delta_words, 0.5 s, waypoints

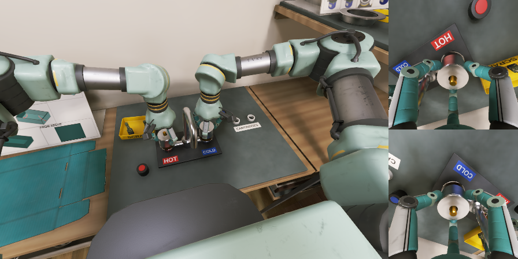R 48 459 377, 0 100 -1, -94 -1 -33, 49, tips 0 -32 146, 29 16 146, -28 16 146. L -108 457 338, 0 100 0, -97 0 -24, 49, tips 0 32 146, 29 -17 146, -27 -16 146. Base. Head -14 51. Camera 1446, 0 78 63, 100 0 0

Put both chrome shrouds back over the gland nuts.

R down 14 near 1 tipaway 0 close 15t500521492i474483487m526485488 L down 14 close 15t500478492i475517487m526515488 B500500500 E501500
